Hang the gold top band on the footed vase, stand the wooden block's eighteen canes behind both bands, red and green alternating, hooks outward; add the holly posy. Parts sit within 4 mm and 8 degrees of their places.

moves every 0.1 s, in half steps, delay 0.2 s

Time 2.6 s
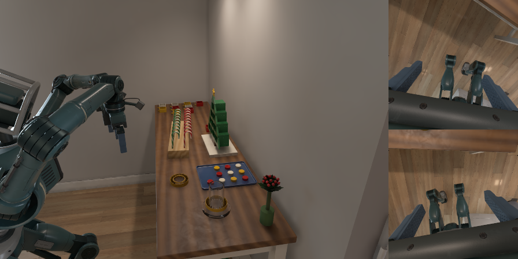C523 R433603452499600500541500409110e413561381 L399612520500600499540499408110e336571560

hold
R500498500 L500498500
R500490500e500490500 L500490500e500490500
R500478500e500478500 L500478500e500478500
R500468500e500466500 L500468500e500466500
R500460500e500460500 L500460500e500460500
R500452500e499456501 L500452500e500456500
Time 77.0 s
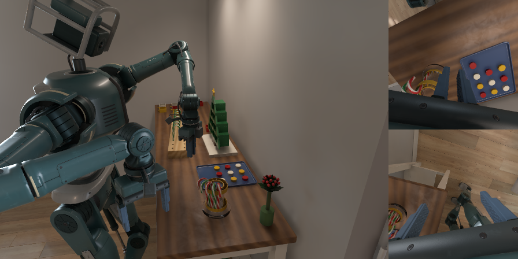C523 R468613370500600500420500440096e409561325 L493623475499600500560501580015e481533544

L476504637500602503500e417554643
L478504636500600503500e400578637
L479504634501598501500e384578622
L478504633501596501500
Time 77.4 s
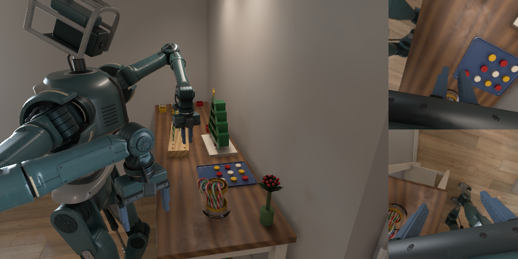C523 R468613370500600500420500440096e409561325 L488623504499600499598501519018e463543574

L478502630501594501504
L479502626500592503500
L479504623500592503500
L480504622500590503500
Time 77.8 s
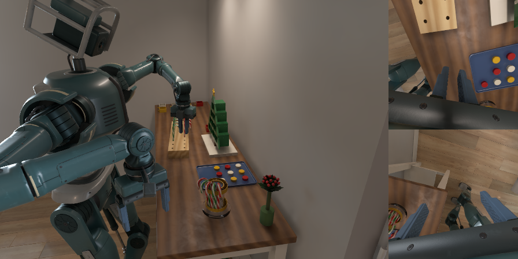C523 R468613370500600500420500440096e409561325 L484624531498600499588501453022e437556591

L482502623500588503500
L482504620500586503500
L482510609499578501500
L485516589499564501503
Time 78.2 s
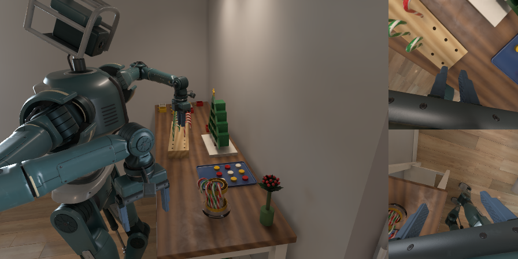C523 R468613370500600500420500440096e409561325 L480624555497600499543501409022e415565595

L492516554501538501500
L497514525503518500500
L500508508
L500504503
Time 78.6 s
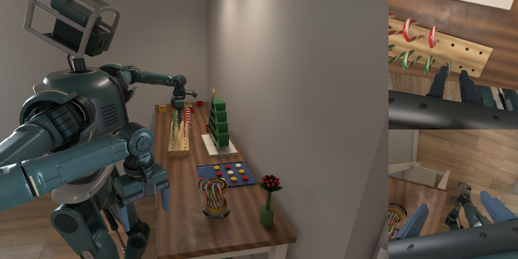C523 R468613370500600500420500440096e409561325 L477627570497600500506500400025e407568594

hold
hold
L500506500
L500514500499500501500
L501526501
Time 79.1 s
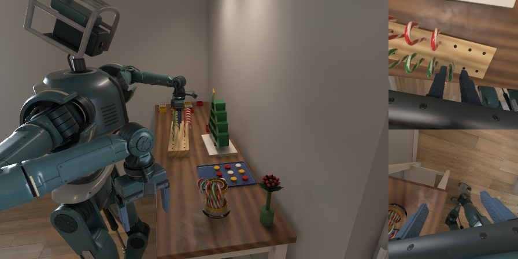C523 R468613370500600500420500440096e409561325 L477628571497600500504500400025e407568594

L501534501
L500538500
L500538500
L500528500
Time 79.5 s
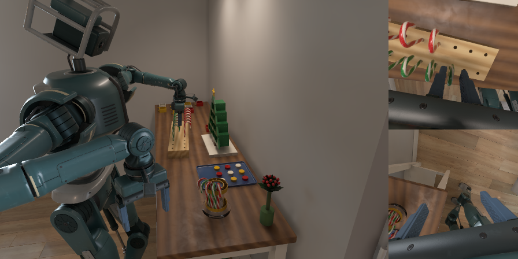C523 R468613370500600500420500440096e409561325 L478634571496600500504500400025e409567594

L500518500500500500483
L500508500
hold
hold
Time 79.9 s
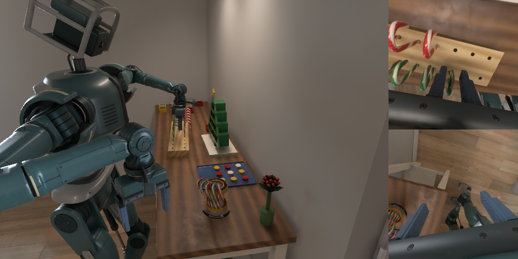C523 R468613370500600500420500440096e409561325 L478639571496600500504500400019e410567594

hold
L500492500
L500478500500500500497
L500452497
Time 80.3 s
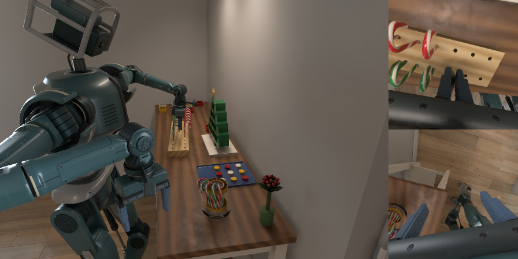C523 R468613370500600500420500440096e409561325 L478639571497600500504500400008e410567594

L501428493
L503406477
L503394458
L504390436
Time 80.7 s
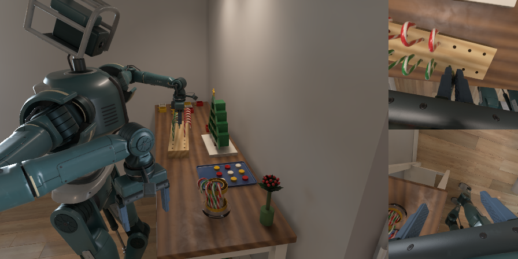C523 R468613370500600500420500440096e409561325 L478625569497600500504500400008e408567594

L507394422500498500500
L508404412500488500500
L511418404500474500500
L515446391500448500500
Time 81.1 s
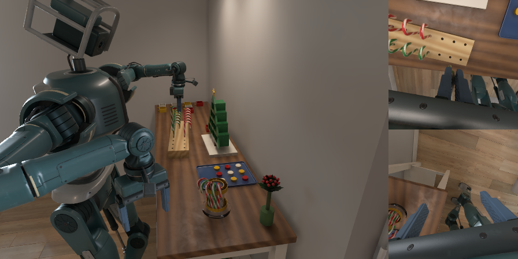C523 R468613370500600500420500440096e409561325 L479603554497600500507500400008e418562595

L521472383501422499500
L522490378501406499500e605440466
L525498378501400499500e605434455
L525500378501398499500
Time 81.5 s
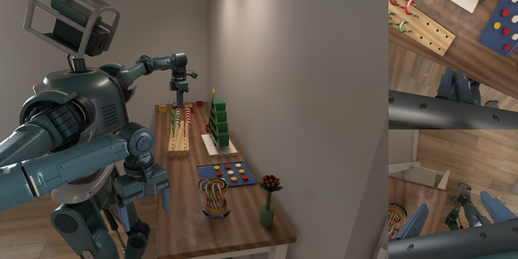C523 R468613370500600500420500440096e409561325 L482595531497600500553502415008e438552590

L525502376500396497500
L528502373500392497500
L528502370500390497500e596446401
L528500367500390497500e585444390
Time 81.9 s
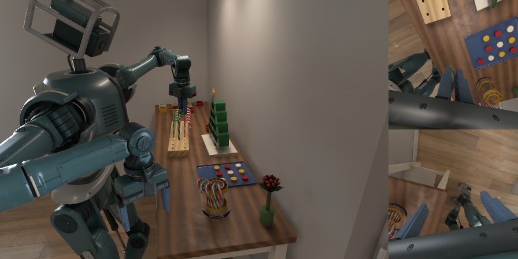C523 R468613370500600500420500440096e409561325 L487595505498600501596502473008e460540575

L528500367500390497500e573450378
L528502367500388497500e561458377
L530502368499388496500e547462371
L530502368499388496500e535468368
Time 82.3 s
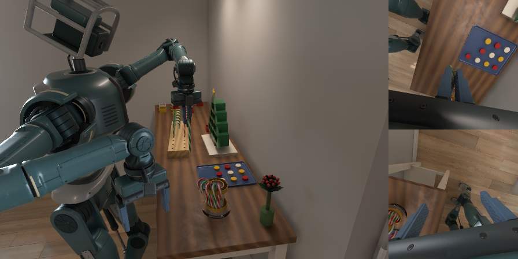C523 R468613370500600500420499440096e409561325 L492595478498600501587501549008e476529550

L530500368499390496500e524474366
L527504383499402496500e514484378
L523510404500418497500e506494398
L518514436499444499500e503500432
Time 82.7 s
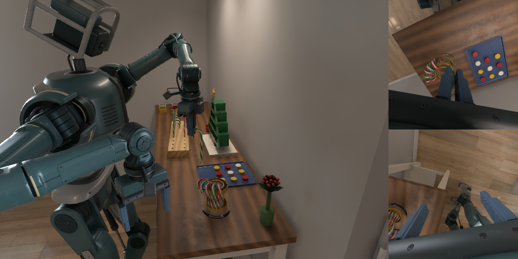C523 R468613370500600500420500440096e409561325 L496595452499600501529499596008e481524523

L511516469499470499500
L506512489
L503504497499498499500
L501500499499500499500
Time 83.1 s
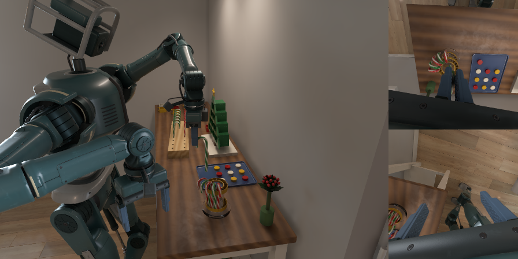C523 R468613370500600500420500440096e409561325 L498598443499600501503499600008e482524513

hold
hold
L501504501
L500510503
L500522503
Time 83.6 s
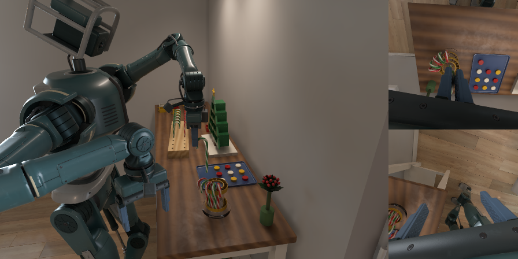C523 R468613370500600500420500440096e409561325 L498598443500600500503500600008e482524514

L500536503
L501550501
L500558500
L500562500
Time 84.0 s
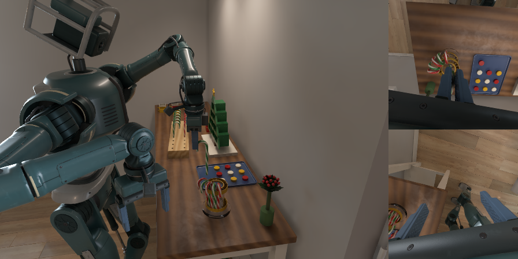C523 R468613370500600500420500440096e409561325 L499604443500600501502499600008e483527513

L500562500
L500566500
L500572500
L500574500
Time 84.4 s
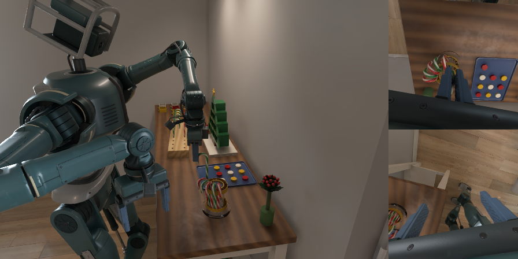C523 R468613370500600500420500440096e409561325 L499617443500600501502499600008e486534511

L500568500
L500556500
L500542500
L501526499
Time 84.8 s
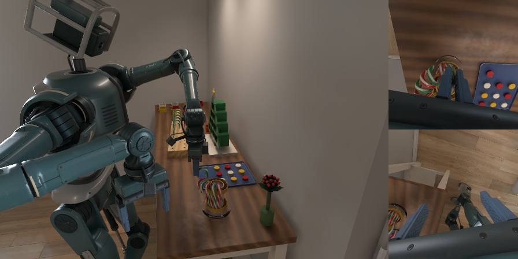C523 R468613370500600500420500440096e409561325 L499632443500600501502499600008e488541508

L500516500500500500504
hold
hold
hold
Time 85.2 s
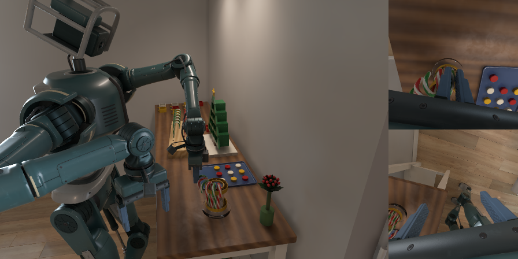C523 R468613370500600500420500440096e409561325 L499637443500600501502499600012e489544507

L500492500
L500482500
L500462503500502500500
L500444508500506500500
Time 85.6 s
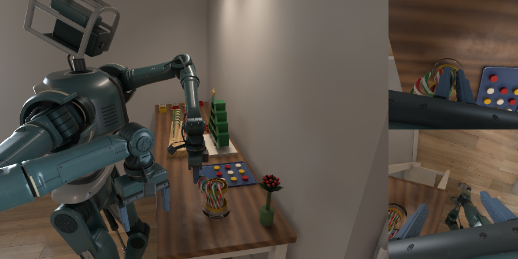C523 R468613370500600500420500440096e409561325 L499635443500600500502500600012e488543508

L499440530500518500500
L497450557500534500500
L496470589500556503500
L493490615500574503503e486490613
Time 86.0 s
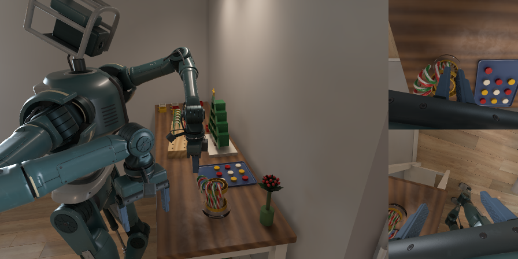C523 R468613370500600500420500440096e409561325 L499624449501600500515500599012e487536516

L492500630500582503500e476494623
L492502633500584503500e468504626
L493502632501584501500
L493504632501584501500
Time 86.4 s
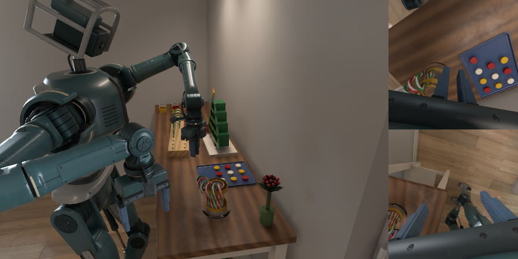C523 R468613370500600500420500440096e409561325 L498623475499600500565501576015e483535541

L492504633500584503500
L492502633500586503503
L493502632499586501500e411550615
L494502633499586501500e403556603
